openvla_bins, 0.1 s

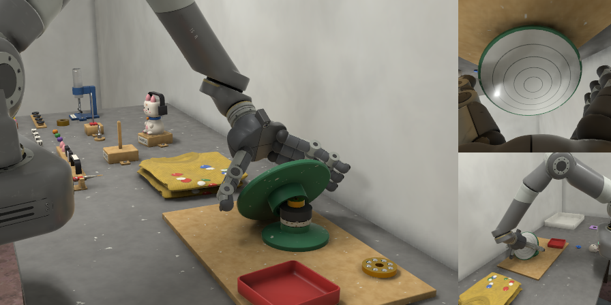R 105 75 1074, 41 77 -49, 88 -19 43, 152, tips 0 -119 156, 30 117 161, 0 117 161, -30 118 161. Camera 453, -1 -96 -28

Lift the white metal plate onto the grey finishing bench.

128 128 128 128 128 128 255 128 128 128 128 127 128 128 127 128 128 128 128
